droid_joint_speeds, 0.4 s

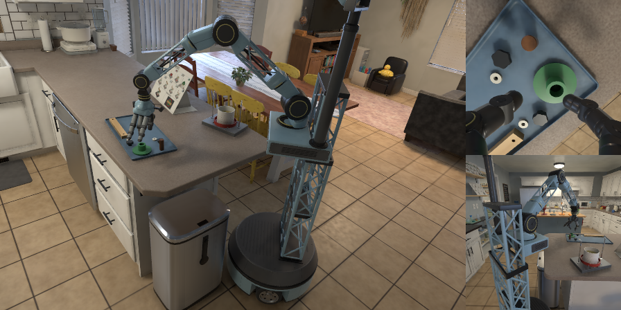R joints -11 45 -4 85 4 50 -78, 817 103 127, 0 -1 -100, 12 99 -1, 55, tips 0 -41 176, 30 125 157, 0 38 178, -30 121 160. Torso joints 629. Base. Camera 248 1515 923, 6 -85 -52, -99 -13 10

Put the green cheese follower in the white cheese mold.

[-0.04, 0.20, 0.02, -0.17, -0.01, -0.03, 0.07, 0.64, 0.000, 0.000, 0.000, 0.000, 0.000, 0.000, 0.000, 0.000, 0.000, 0.000, 0.006, -0.004, 0.000, 0.000, 0.000, 0.000]
